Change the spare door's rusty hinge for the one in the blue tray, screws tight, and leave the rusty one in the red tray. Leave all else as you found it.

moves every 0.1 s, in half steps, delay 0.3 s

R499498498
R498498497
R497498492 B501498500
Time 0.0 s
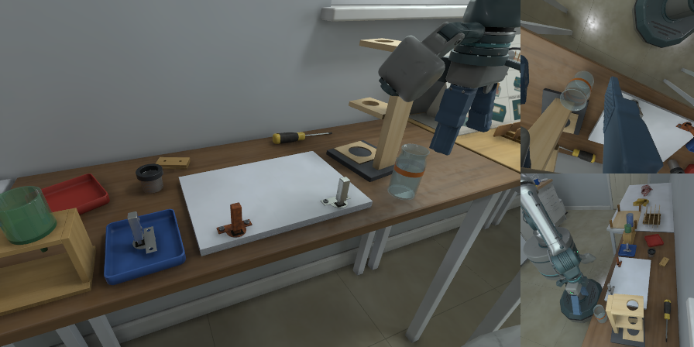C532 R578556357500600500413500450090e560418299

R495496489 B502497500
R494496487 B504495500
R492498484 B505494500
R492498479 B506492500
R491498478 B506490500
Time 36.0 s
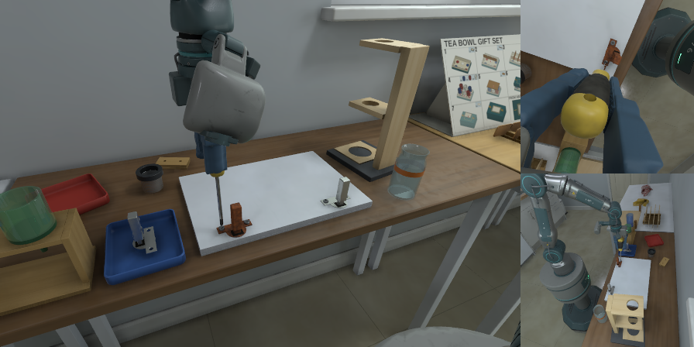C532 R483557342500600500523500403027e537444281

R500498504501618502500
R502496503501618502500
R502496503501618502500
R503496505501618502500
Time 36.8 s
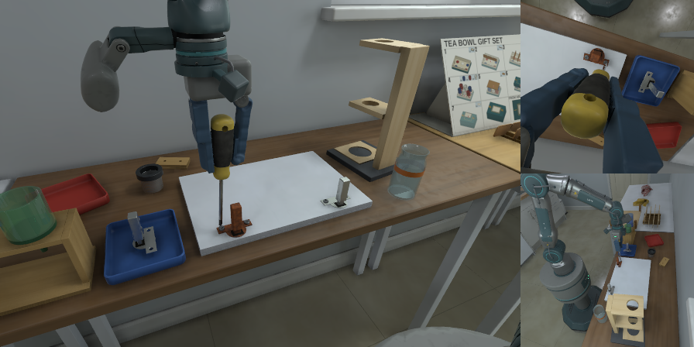C532 R482557344500600500401500484027e536445282

R506498501500618500500
R506498498502618499500
R507496496502610499500
R505500497500572500500
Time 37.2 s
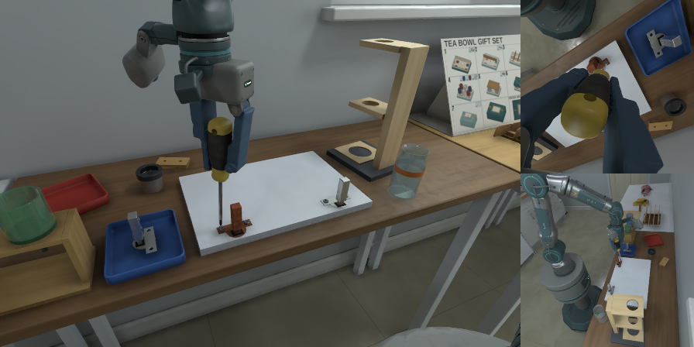C532 R483557345500600500421500561027e537445282

R503504498500530500500
R502512499
R501514497
R500508500500490500500
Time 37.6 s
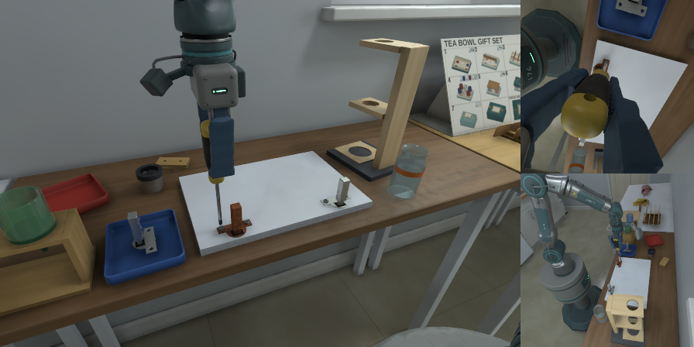C532 R484557345500600500470500596027e537445282

R498506501500472500500
R497506499500434500500
R497506499501398502500
R496504498501378502500
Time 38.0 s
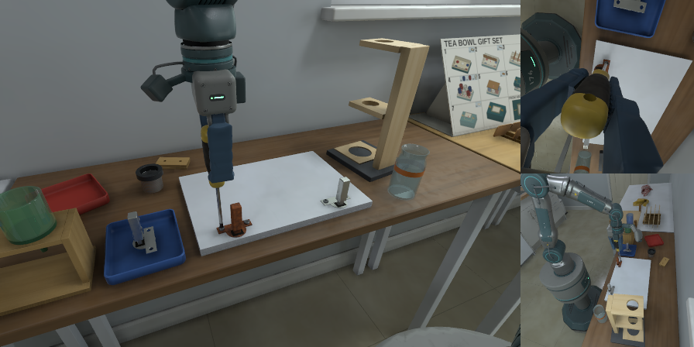C532 R484559345500600500468500595027e536445283

R493504497500372500500
R495504496500372500500
R495504496498372501500
R498504494499372503500
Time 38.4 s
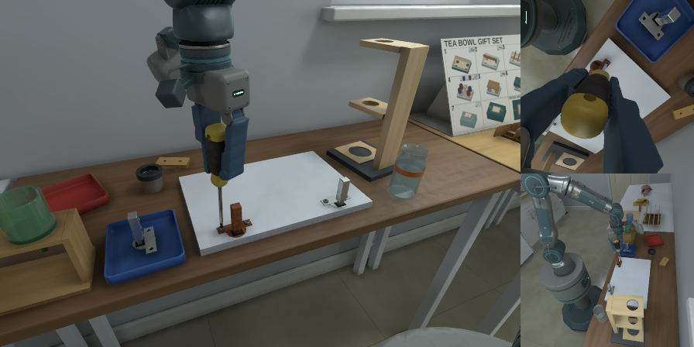C532 R483559345501600500415501553027e535445283

R500504493499372503500
R502504492499372503500
R500504493498372501500
R499504491499372498500
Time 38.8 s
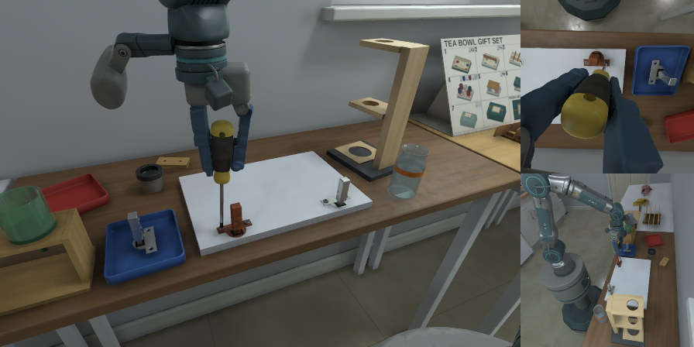C532 R483559344501600500405501468027e536445283

R502504492499372498500
R505504492500372500500
R507504493498372501500
R507504496497372499500
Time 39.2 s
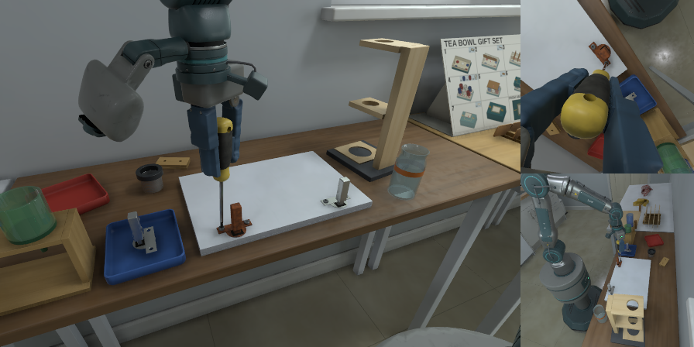C532 R482559343501600501464501407027e536445282

R507504496499372498500
R508504497499372498500
R507504500499372498500
R507504500499372498500
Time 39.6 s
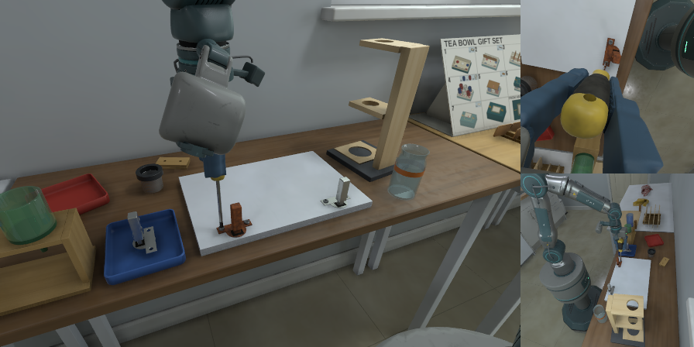C532 R483559343500600500549500413027e537445281

R506504501501372497500
R506504501502372499500
R506504501502382499500
R503504501502422499500
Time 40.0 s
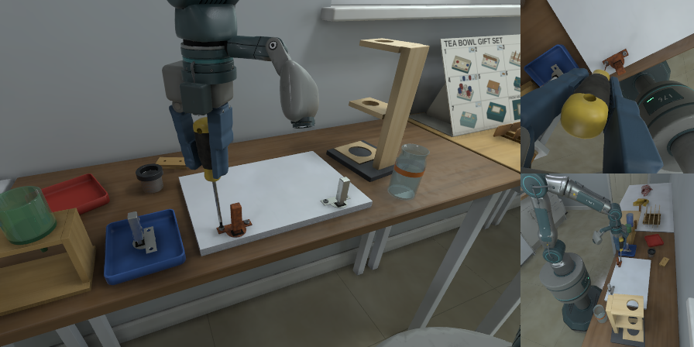C532 R484559343500600499596500472027e537445282

R502504499502466499500
hold
hold
R502494499
